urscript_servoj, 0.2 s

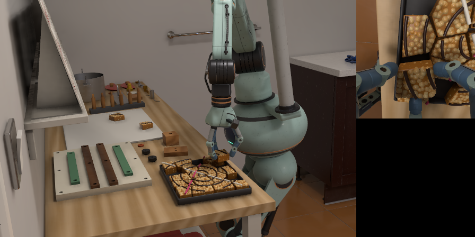R joints -62 31 107 -14 38 93, 220 430 917, 5 1 -100, 94 -33 4, 51, tips 0 -34 147, 29 17 147, -29 17 146. Torso joints 284. Base. Camera 566 1704 1418, -16 -95 -28, -98 19 -6
servoj([-1.0877, 0.5445, 1.8715, -0.2500, 0.6546, 1.6183])
rq_move(163)
set_thumb([0.000, -0.034, 0.147])
set_index([0.029, 0.017, 0.147])
set_middle([-0.029, 0.017, 0.146])
set_torso([0.284])
set_base([0.000, 0.000, 0.0000])

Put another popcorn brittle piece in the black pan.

servoj([-1.1011, 0.5628, 1.8894, -0.3233, 0.6199, 1.6877])
rq_move(189)
set_thumb([0.000, -0.031, 0.146])
set_index([0.024, 0.014, 0.145])
set_middle([-0.026, 0.015, 0.146])
